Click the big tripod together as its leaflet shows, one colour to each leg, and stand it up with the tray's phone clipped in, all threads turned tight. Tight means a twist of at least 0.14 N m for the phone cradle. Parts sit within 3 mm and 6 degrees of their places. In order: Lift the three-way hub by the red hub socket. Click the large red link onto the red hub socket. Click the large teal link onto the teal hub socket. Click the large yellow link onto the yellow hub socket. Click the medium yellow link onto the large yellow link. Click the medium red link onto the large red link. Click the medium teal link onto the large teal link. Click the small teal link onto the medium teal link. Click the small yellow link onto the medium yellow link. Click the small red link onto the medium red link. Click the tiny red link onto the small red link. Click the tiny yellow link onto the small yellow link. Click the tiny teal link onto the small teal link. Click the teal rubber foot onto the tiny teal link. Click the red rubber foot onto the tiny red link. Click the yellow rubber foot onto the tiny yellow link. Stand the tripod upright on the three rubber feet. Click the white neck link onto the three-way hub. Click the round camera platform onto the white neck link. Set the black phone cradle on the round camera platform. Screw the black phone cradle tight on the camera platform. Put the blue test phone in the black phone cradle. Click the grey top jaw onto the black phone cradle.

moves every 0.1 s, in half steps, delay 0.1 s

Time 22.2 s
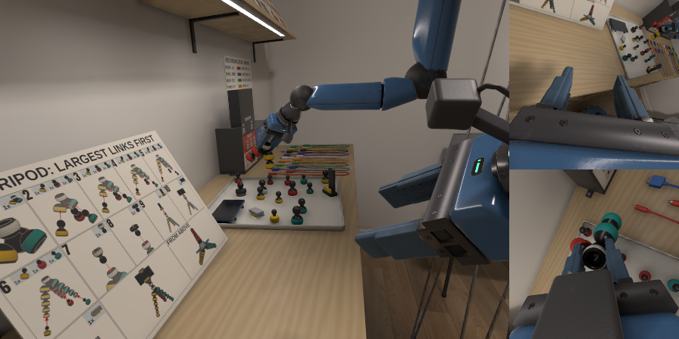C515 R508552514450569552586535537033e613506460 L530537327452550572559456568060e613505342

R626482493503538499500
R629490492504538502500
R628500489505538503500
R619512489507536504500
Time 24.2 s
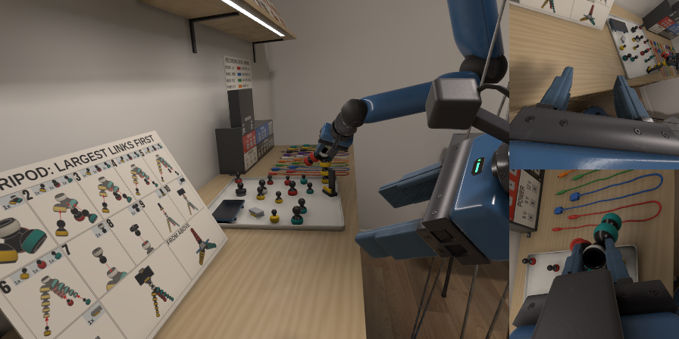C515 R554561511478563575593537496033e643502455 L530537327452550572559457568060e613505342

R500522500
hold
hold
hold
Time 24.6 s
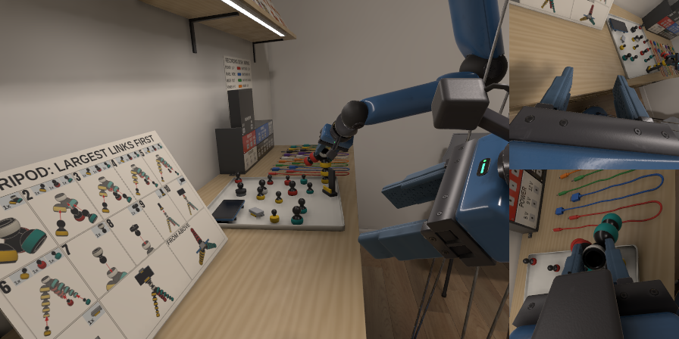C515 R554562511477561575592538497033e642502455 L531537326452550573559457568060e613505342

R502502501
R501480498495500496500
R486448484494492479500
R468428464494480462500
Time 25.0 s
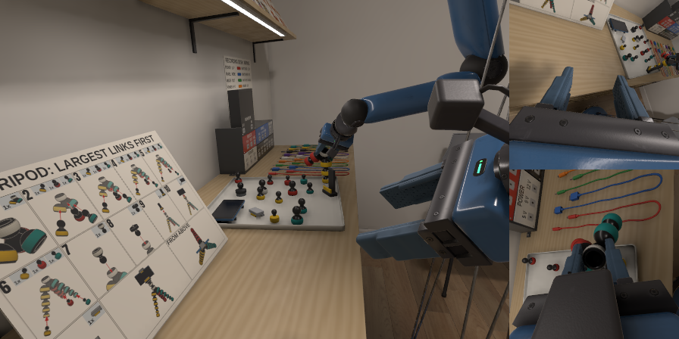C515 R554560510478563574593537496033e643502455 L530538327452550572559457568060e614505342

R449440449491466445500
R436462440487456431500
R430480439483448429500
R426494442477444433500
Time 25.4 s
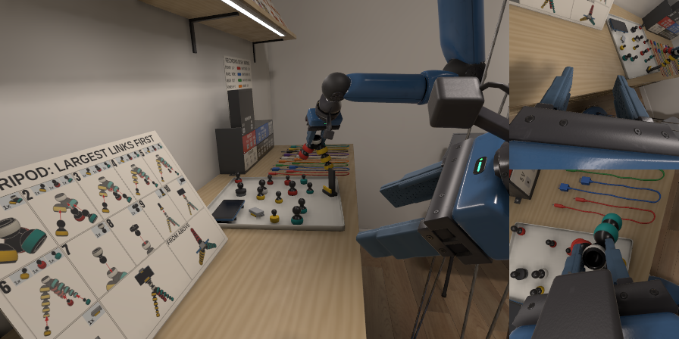C515 R544548500489575566598498518033e630505459 L530537327452550572559457568060e613505342

R426510446475442437500
R431520450474442443500
R453528464481458462500
R475528479489476481500
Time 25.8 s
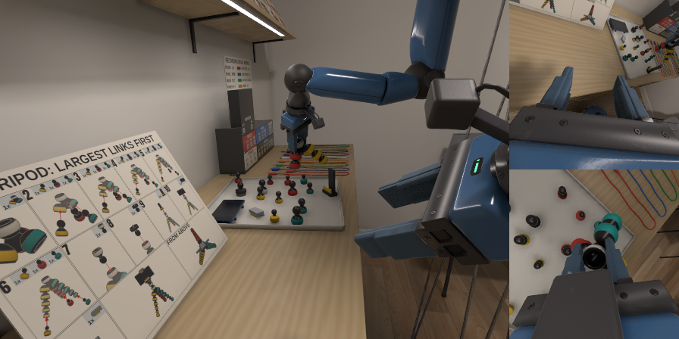C515 R528550489504587549571463560033e606505459 L530537327452550572558457568060e613505342

R491518491495490493500
hold
hold
hold
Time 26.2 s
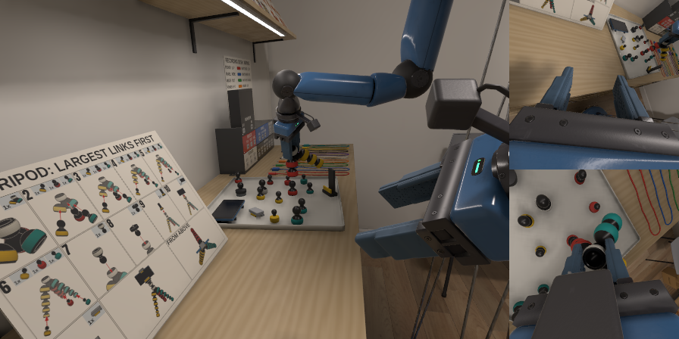C515 R525554486506589545560461569033e601505459 L530537327452550572559457568060e613505342

hold
hold
hold
R500500500
hold
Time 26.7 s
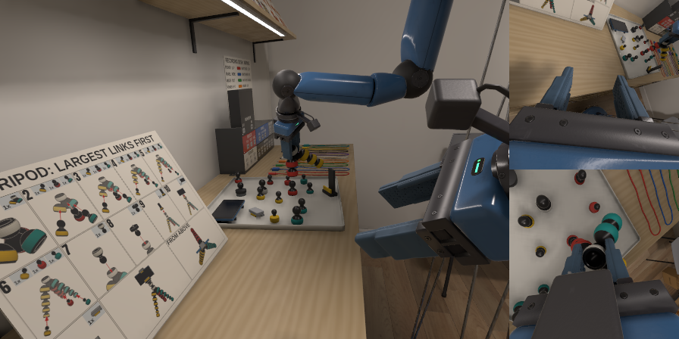C515 R525554486506589545561461569033e601505459 L530537327452550572559456568060e613505342

hold
hold
R498502499498498504500
R498506499499498506500
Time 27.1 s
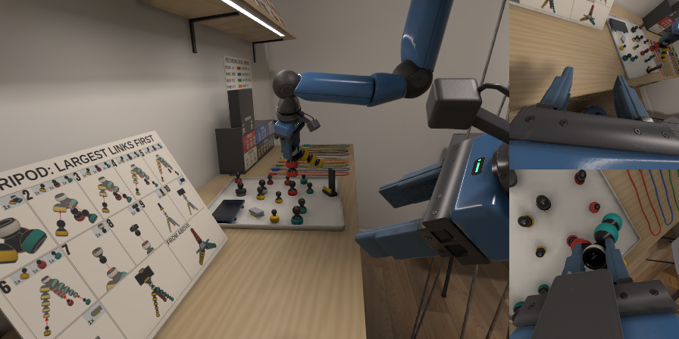C515 R525554486506589545561461569033e601505459 L530537327452550572559457568060e613505342

R500514500
R502520501
R502526501
R500530500
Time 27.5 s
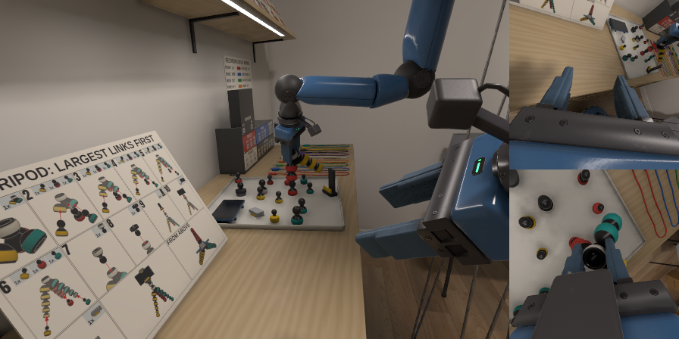C515 R524558486503589545561463570033e602505459 L530537327452550572559457568060e613505342

R501528498
R501522498
R501518498
R502522501
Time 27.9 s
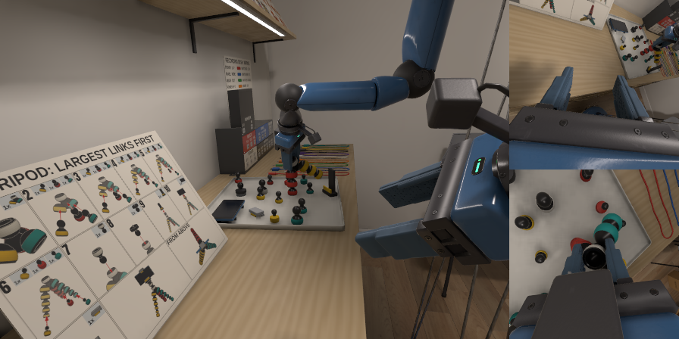C515 R524563486503589545561462570033e602505459 L530537327452550572559457568060e613505342

R502522501
hold
hold
R501500503
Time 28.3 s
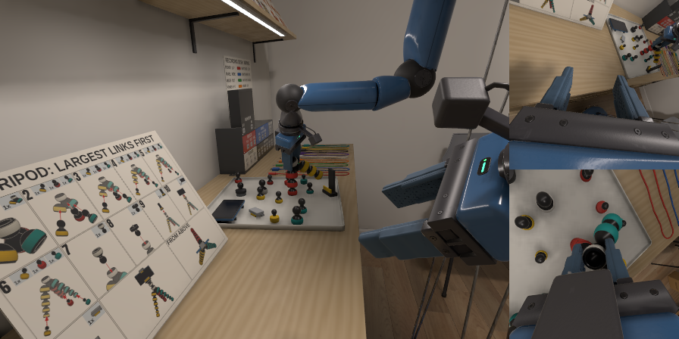C515 R524563486503589546561462569033e602505459 L531537327452550572559457568060e613505342

R502476496494498499500
R498446468483498503500
R498432432472498506500
R497444405461496507500
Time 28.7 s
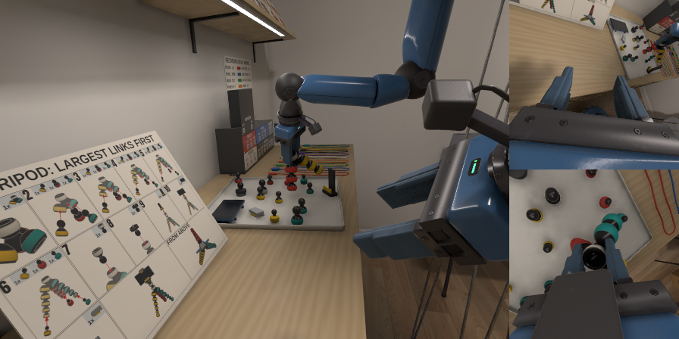C515 R524556481501593537561470573033e603505459 L530538327452550572558456568060e613505342

R497464392452496508500
R494478390450496507500
R493486392450496507500
R492494394448496506500
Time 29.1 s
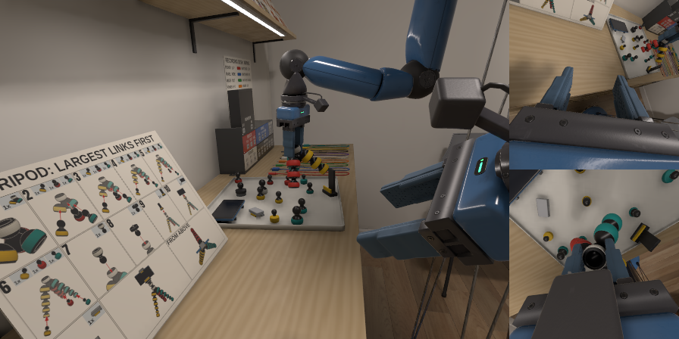C515 R523549458495600503560501580033e604505459 L530537327452550572559457568060e614505342

R491500395448496506500
R492506398449496504500
R496514404452498503500
R498522432465498503500
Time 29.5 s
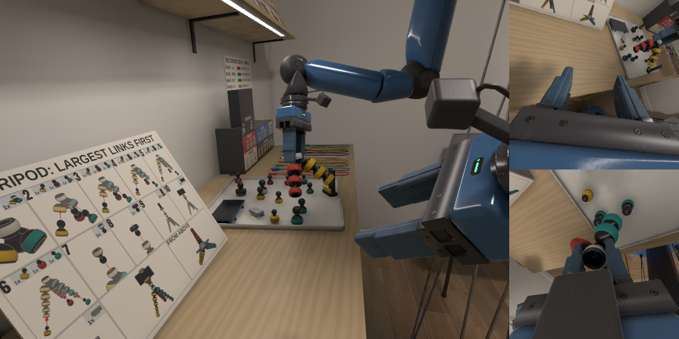C515 R521550433491592462557536574033e605505459 L530537327452550572559457568060e613505342

R499528462481498502500
R499518484491500500500
hold
hold
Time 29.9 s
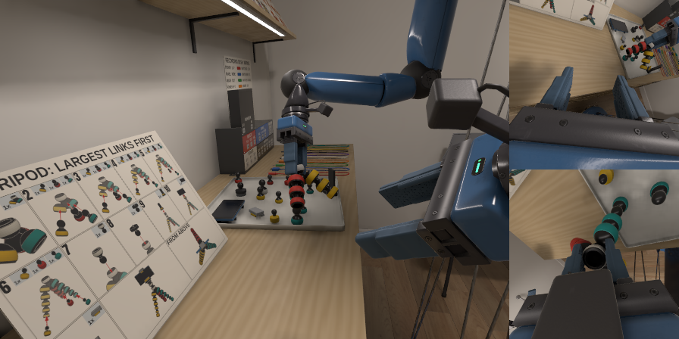C515 R521554428491588454556543571033e606505459 L530537327452550572559457568060e613505342

R500498500
R500502500
R500514500499500502500
R499528502501500503500
R499532502
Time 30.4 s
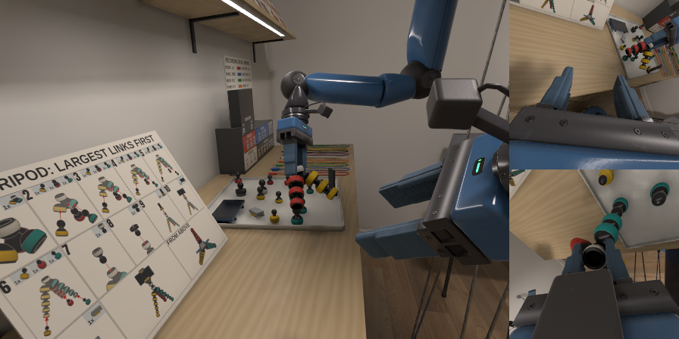C515 R521556428490588453556543571033e606505459 L530537327452550572559457568060e613505342

R500530500
R500526500
R500524500
R500518500
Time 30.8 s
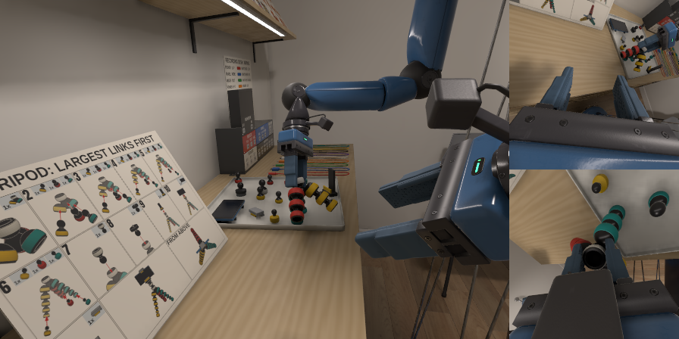C515 R520563428490588454556543571033e606505459 L530537327452550572559457568060e613505342

R500522500
R500522500
hold
hold
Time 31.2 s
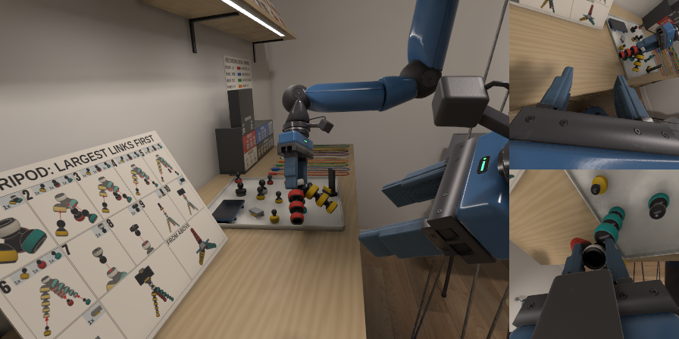C515 R520563428489588454555544571033e605505459 L531537327452550572559457568060e614505342

R501504498
R502484501
R506450514
R512422535
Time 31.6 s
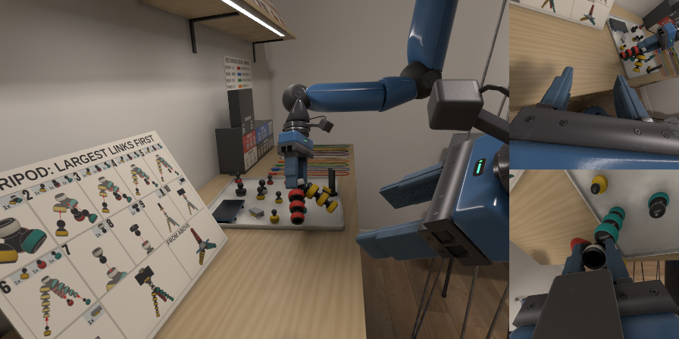C515 R520562428490588454556543571033e606505459 L530538327452550572558456568060e613505342

R521428557
R527448571
R521480557
R510506534
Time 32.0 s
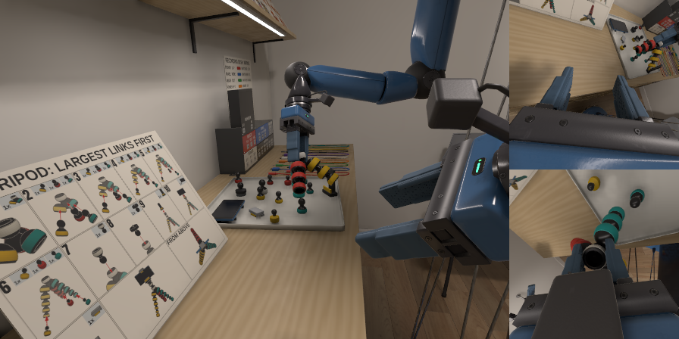C515 R524548439490588454556544571033e609506460 L530537327452550572559457568060e613505342

R504510515
hold
hold
hold
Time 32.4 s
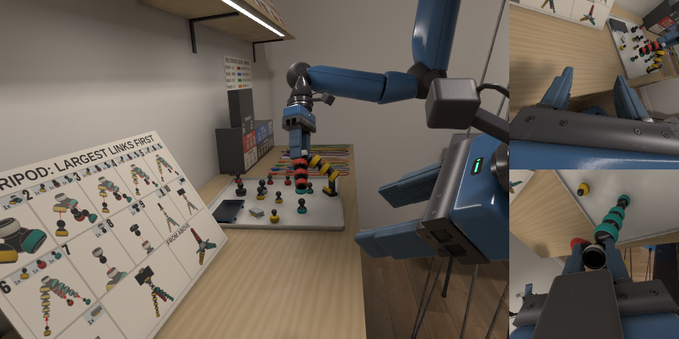C515 R525549444490588454556543571033e610506460 L530537327452550572559456568060e613505342

hold
hold
R501500503
hold
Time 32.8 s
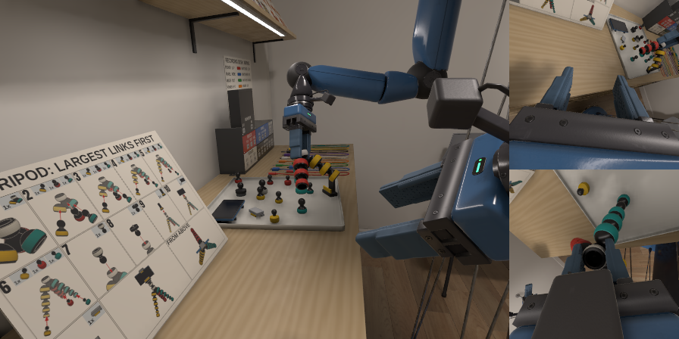C515 R526549444490588454556543571033e610506460 L530537327452550572559457568060e613505342

R502498501
hold
hold
hold
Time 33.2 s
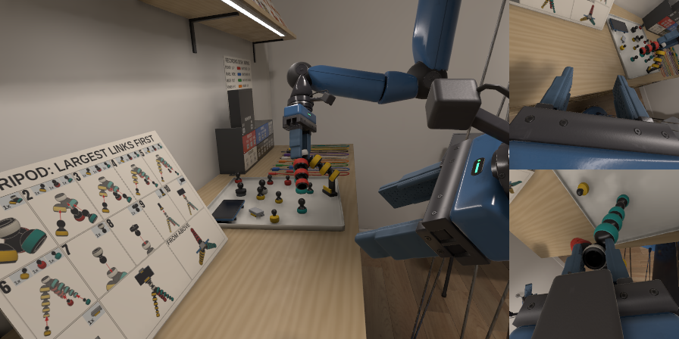C515 R526549444490588454556543571033e611506460 L530537327452550572559456568060e613505342

R500514500
R499528497497502501500
R501532498
R500528500
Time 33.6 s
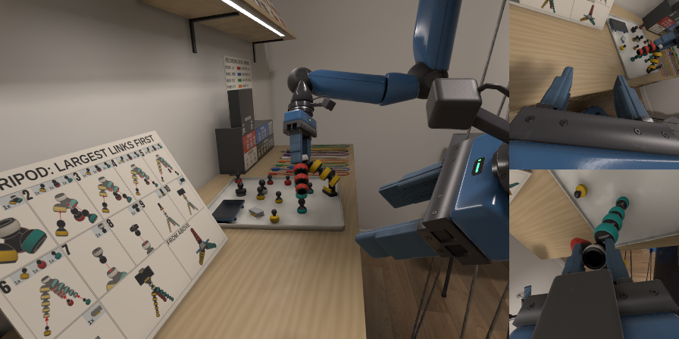C515 R526553444489588453556544570033e611506460 L530537327452550572559457568060e613505342

R500524500
R502520501
R502518501
R502524501
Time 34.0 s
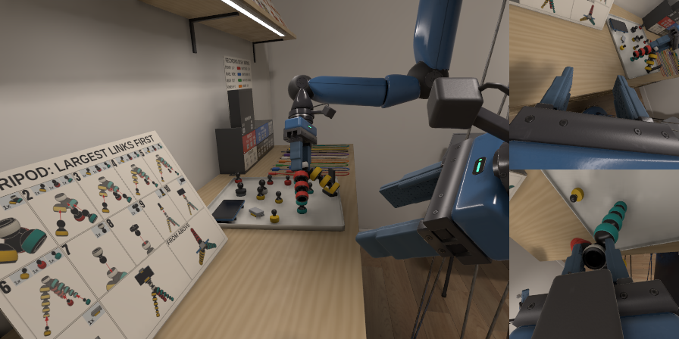C515 R526557444489588453556545570033e611506460 L530537327452550572559457568060e613505342

R500524500
hold
hold
R500504500
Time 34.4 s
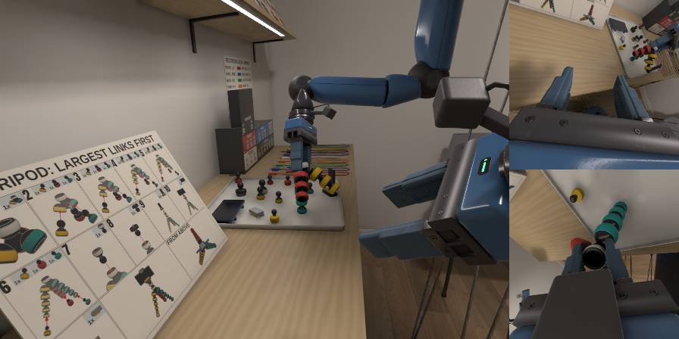C515 R526557444489587453556545570033e611506460 L531537327452550572559457568060e614505342

R498480504502502501500
R482450523505504512500
R464428542510506525500
R453438559516508537500
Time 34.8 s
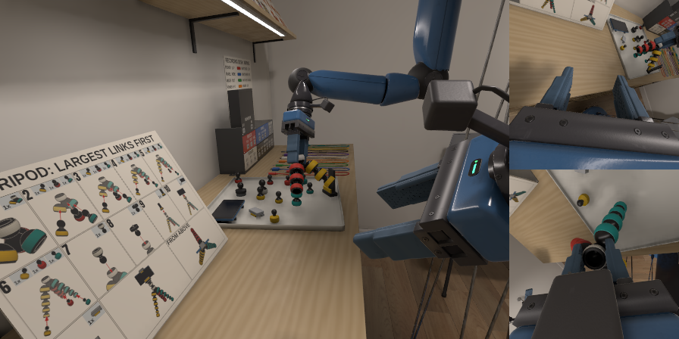C515 R523551447482588456555546570033e612506460 L530538327453550572558456568060e613505342

R443458570521510544500
R438474572525512545500
R438484568525510544500
R440492564528510543500
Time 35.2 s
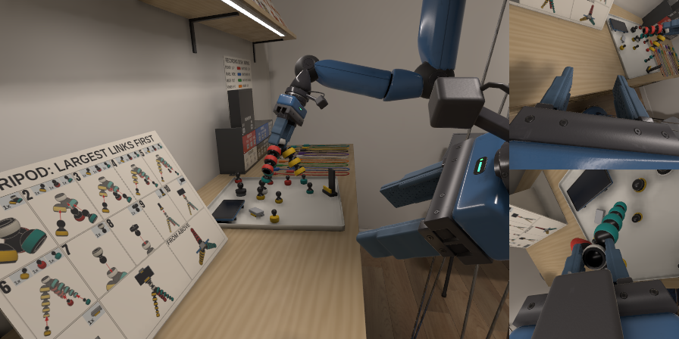C515 R510542462452583473544550574033e615506460 L530537327452550572559457568060e614505342

R441498560531510542500
R447508554533508541500
R452518548533506538500
R468524533523504527500
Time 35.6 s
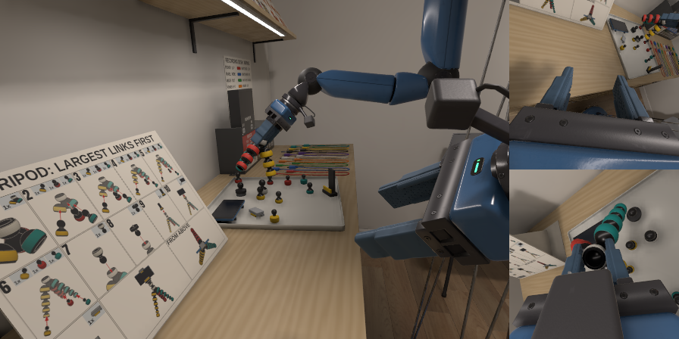C515 R497543475427568494534544583033e618506459 L530537327452550572559456568060e613505342

R482528518513504515500
R492518507
R497506501502500501500
hold
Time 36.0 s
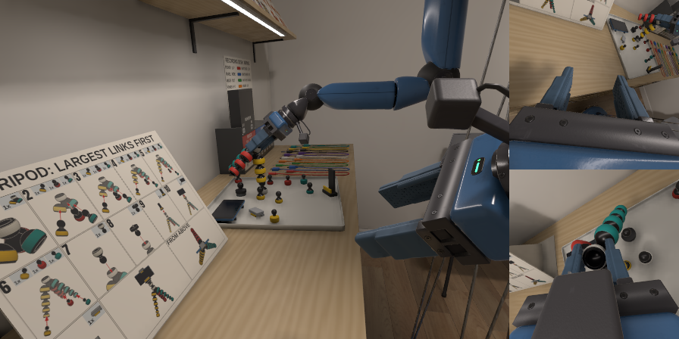C515 R494547479421561501532540586033e618506459 L530537327452550572559457568060e613505342

hold
R503498499
hold
R500500500502500505500
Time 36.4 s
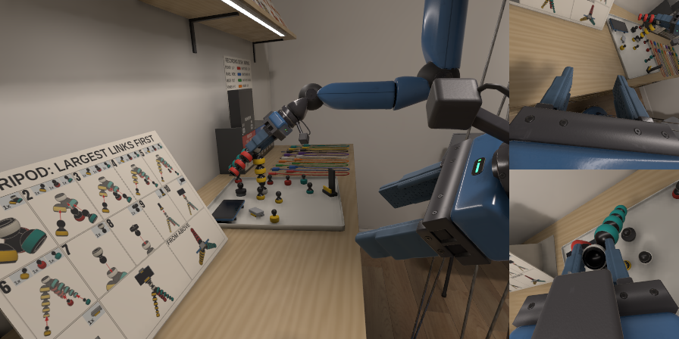C515 R494548478421561501532539586033e618506459 L530537327452550572559457568060e613505342

R498502499504502511500
R501510498505502509500
R503518499
R502522501501500503500
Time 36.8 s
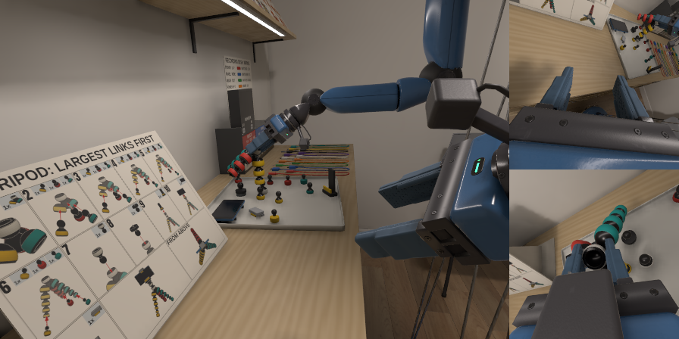C515 R493549478418557504530539587033e619506459 L530537327452550572559457568060e613505342

R502526501
R500526500
R500522500
R500518500
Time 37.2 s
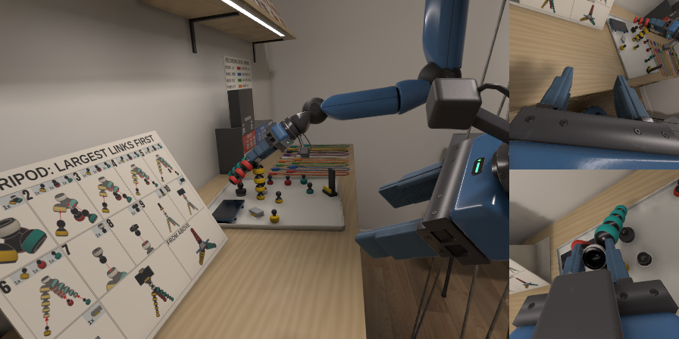C515 R493555478417556504530539587033e619506459 L530537327452550572559457568060e613505342

R503522499
R504524500
hold
hold
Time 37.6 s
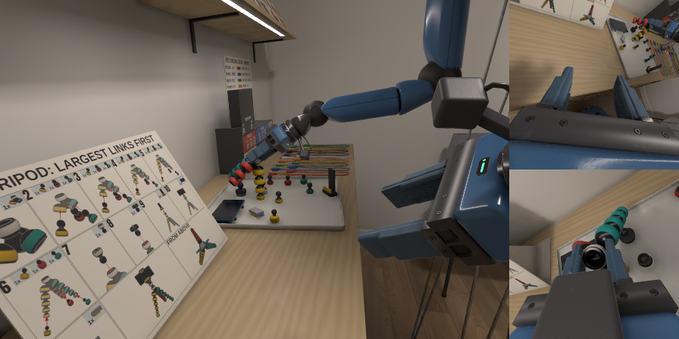C515 R493555478416554504529539587033e618506459 L531537326452550572559457568060e613505342

hold
R504502500
R499480502501500494500
R472450520509496491500
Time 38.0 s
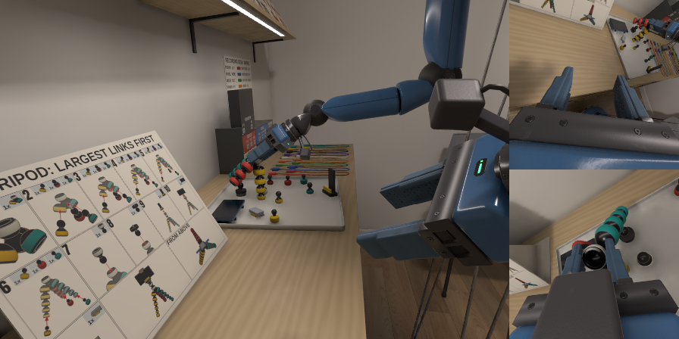C515 R494555478417556504530539587033e619506459 L530538327452550572559456568060e613505342

R447432541518492486500
R441444567528490474500
R445460589537488465500
R453474601541486462500
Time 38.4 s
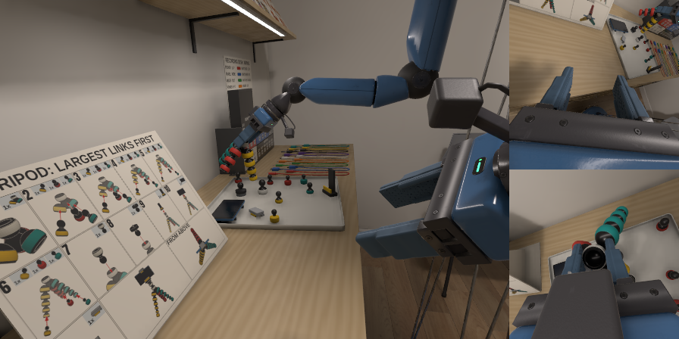C515 R483543490426567509529519594033e606505462 L530537327452550572559457568060e613505342

R460486601540486459500
R470496599537488456500
R477504598535490455500
R491516591532490458500
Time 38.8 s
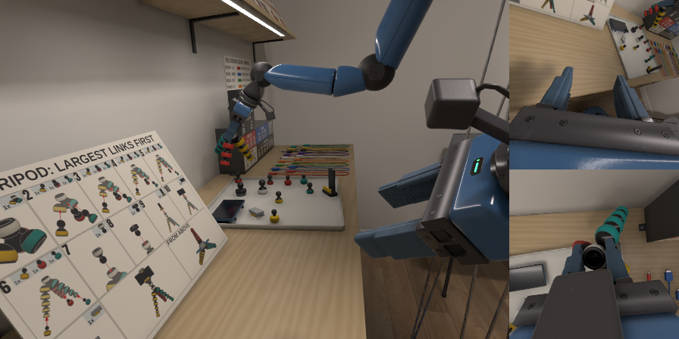C515 R475542512449583525519483597033e583498471 L530537327452550572559457568060e613505342

R505526580526492461500
R518530554515496474500
R523526525508498488500
R516516508
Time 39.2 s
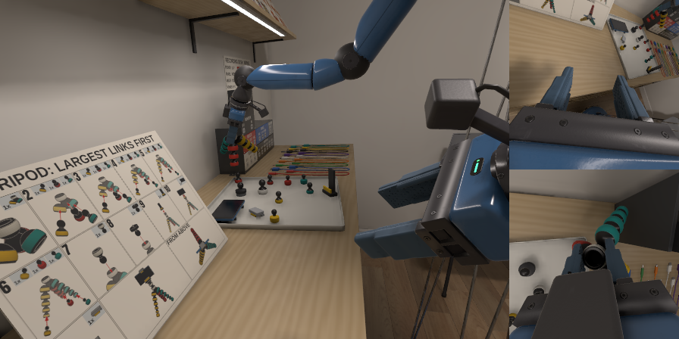C515 R476548528469588536507464593033e569490478 L530538327452550572558456568060e613505342

hold
R501498498
hold
hold
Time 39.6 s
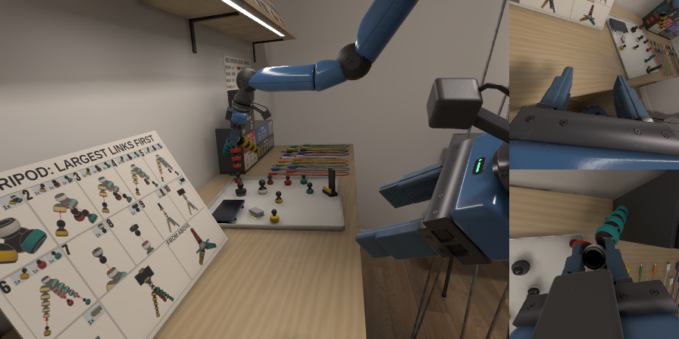C515 R477548528469588537507464593033e570490478 L530537327452550572559457568060e613505342

hold
hold
R501498498
hold
hold
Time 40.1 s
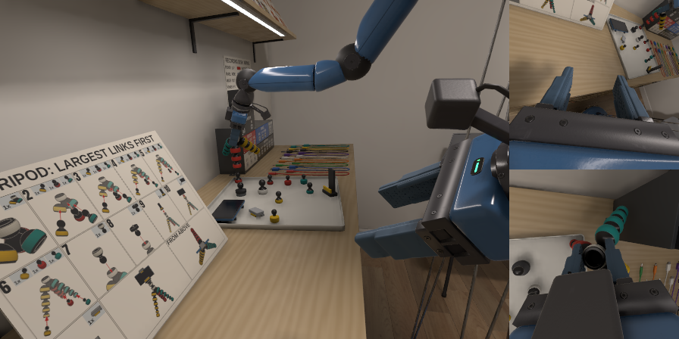C515 R477549528469588536507464593033e570490477 L530537327452550572559457568060e613505342

hold
R500514500500498500500
R500528500497498501500
R502530501
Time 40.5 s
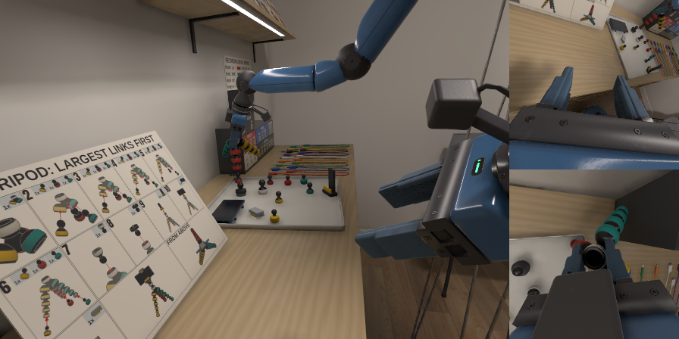C515 R477551527469588536506464593033e569490478 L530537327452550572559457568060e613505342

R502526501
R502524501
R501522498
R501518498
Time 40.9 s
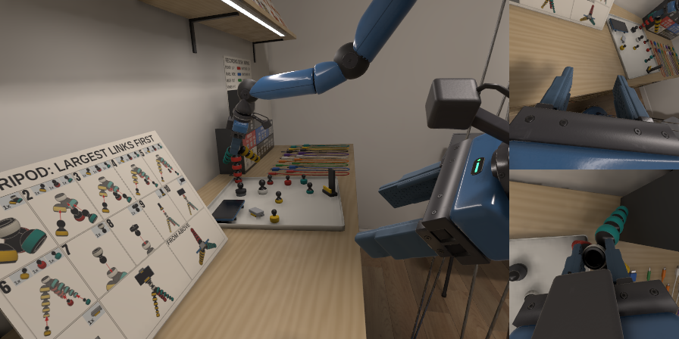C515 R477557528468588535506465593033e569490478 L530537327452550572559457568060e613505342

R503524499
hold
R502522501498500499500
hold
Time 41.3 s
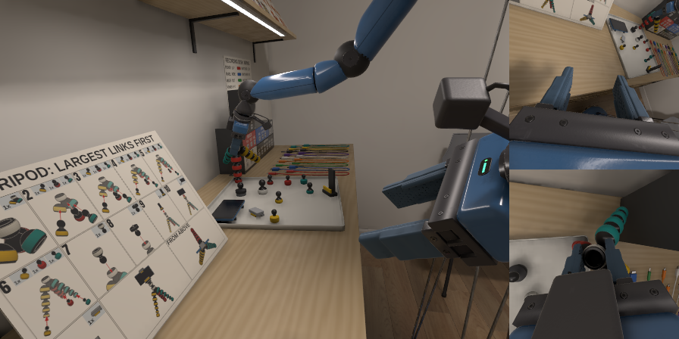C515 R477557527468588536507464593033e568489479 L531537326452550573559457568060e614505342

hold
R503504499
R505482498
R520448492
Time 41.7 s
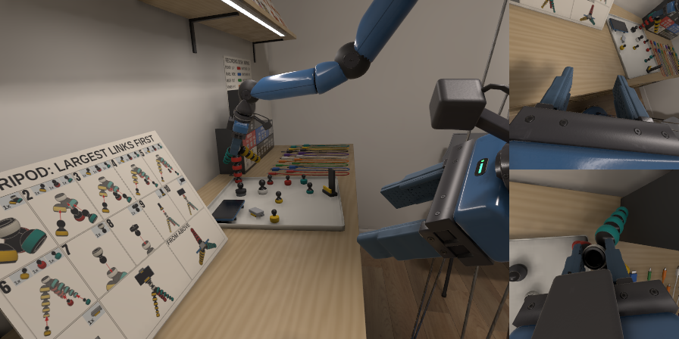C515 R477557527468588535506465593033e569490478 L530538327452550572559457568060e613505342

R541422484
R570430472
R591450464
R599472462
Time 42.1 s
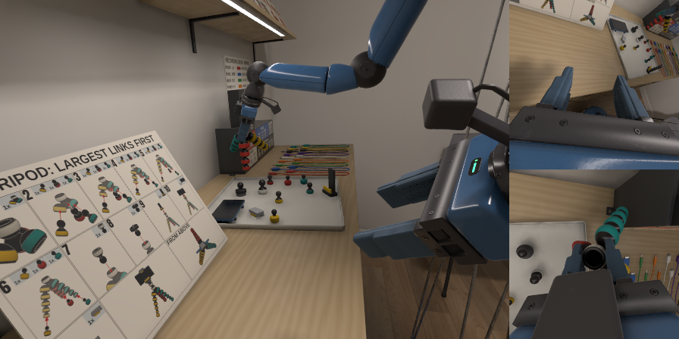C515 R491542522468588535506465594033e584499472 L530537327452550572559456568060e613505342

R594490463
R566510474
R533524487
R513518495
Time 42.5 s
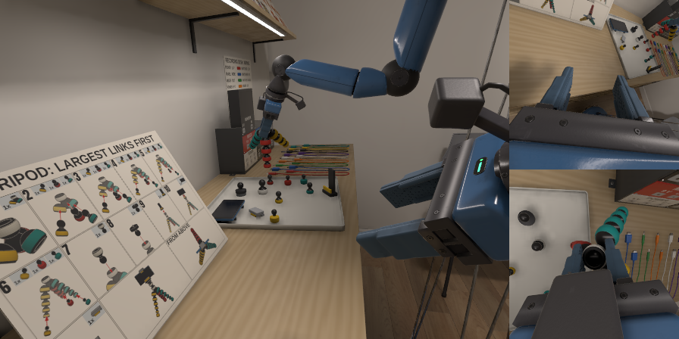C515 R505542516468588535506465594033e596503467 L530537327452550572559457568060e614505342

hold
hold
R501498498
hold
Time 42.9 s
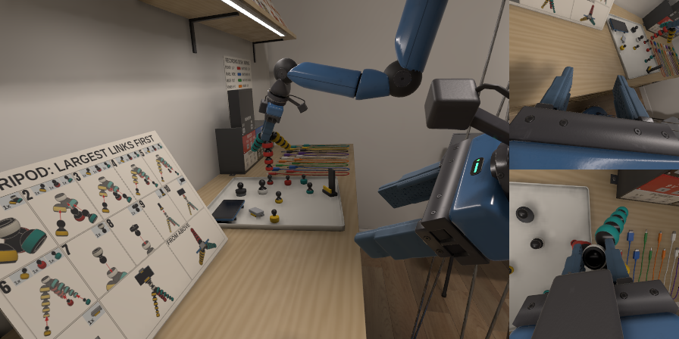C515 R506544516468588535506465594033e598504467 L530537327452550572559457568060e613505342

hold
R502514501502498501500
R502528501501496503500
R503530499
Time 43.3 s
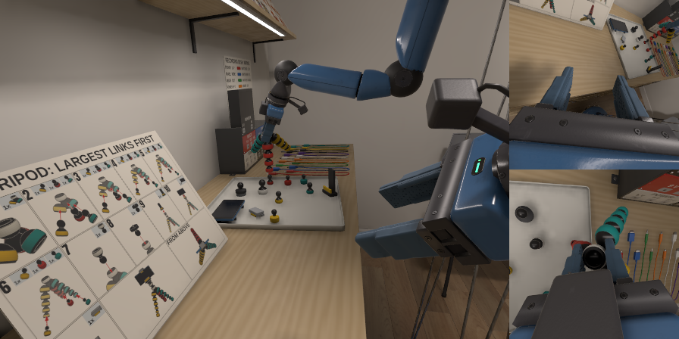C515 R506547516467588535506465593033e599504466 L530537327452550572559457568060e613505342

R501524498
R501520498
R500518500
R502518501
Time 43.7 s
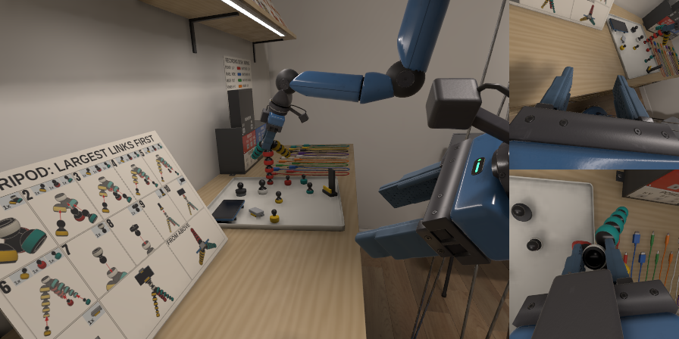C515 R506551516466588535505465594033e600504466 L530537327452550572559457568060e613505342

R502524501
hold
R502524501
hold
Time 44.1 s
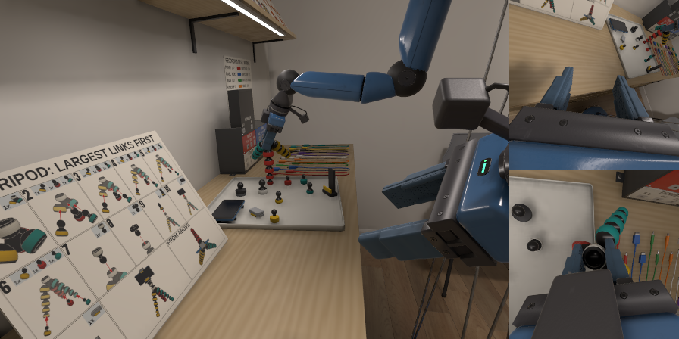C515 R506552516465587535506465593033e600504466 L531537326452550573559457568060e614505342

hold
R502504501
R501482498498502499500
R497446483495502506500
